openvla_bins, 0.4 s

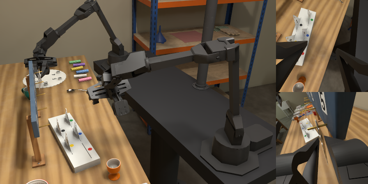R -462 -73 1305, 15 79 -59, -99 8 -15, 13. L -126 31 1027, -29 46 84, 87 -24 44, 66. Camera 740, 1 -87 -49

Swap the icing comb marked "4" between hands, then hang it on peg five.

127 108 139 128 129 129 49 128 128 128 128 128 128 254
